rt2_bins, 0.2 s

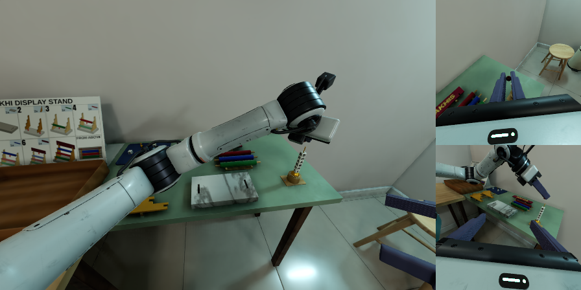R 359 -233 184, 51 80 -33, 84 -55 -4, 128. L 621 -149 197, 72 -37 -59, -46 -89 0, 14. Base. Head 14 33. Camera 157 22 431, 81 20 -54, 24 -97 0

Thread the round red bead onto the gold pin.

0 128 128 128 128 128 128 0 128 122 129 128 128 125 237 128 128 128 128 128
